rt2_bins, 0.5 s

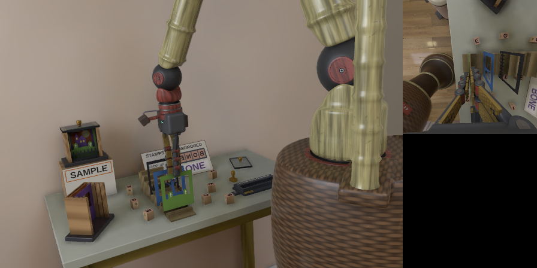R 518 -19 148, 1 0 -100, 83 -56 1, 1. Base. Camera -95 861 539, 49 -83 -26, -87 -49 -7

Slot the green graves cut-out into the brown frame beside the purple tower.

0 154 150 203 128 128 159 255 128 128 128
